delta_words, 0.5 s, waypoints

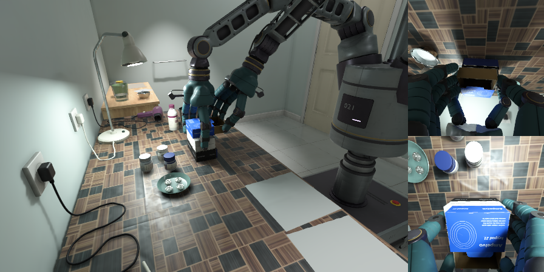R -40 365 805, -7 100 -3, -30 1 95, 143, tips 0 -91 232, 37 81 234, 0 81 234, -37 81 234. L 62 311 842, -52 85 -8, 28 8 -96, 107, tips 0 71 232, 37 -59 235, 0 -64 235, -37 -58 234. Camera 453, -2 42 91, 100 4 0

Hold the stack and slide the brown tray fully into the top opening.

R right 0 tipaway 0 close 16t500510501i500495500m500494500r500494500 L right 0 tipaway 0 open 10t500506500i500492500m500493500r500491500
